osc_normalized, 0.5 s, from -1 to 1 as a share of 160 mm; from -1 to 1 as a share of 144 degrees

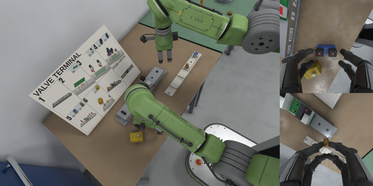R 515 -54 138, 0 0 -100, 60 -80 0, 9, tips 18 -13 146, 18 12 146, -18 6 146, -18 -5 146. L 412 219 40, 0 0 -100, -95 -32 0, 71, tips 19 44 146, 18 -43 147, -18 -43 146, -18 43 147. Base. Camera 228 330 699, 42 -28 -86, -77 -61 -18

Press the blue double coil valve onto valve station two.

[0.000, 0.000, 0.000, 0.000, 0.000, 0.000, 1.00, 0.000, 0.000, 0.000, 0.000, 0.000, 0.000, 0.000, 0.000, 0.000, 0.000, 0.000, 0.000, 0.001, -0.004, 0.003, 0.000, 0.000, 0.000, 0.05, 0.000, -0.039, 0.000, 0.000, 0.031, 0.000, 0.000, 0.029, 0.003, 0.000, -0.028, 0.000, 0.000, 0.000, 0.000]
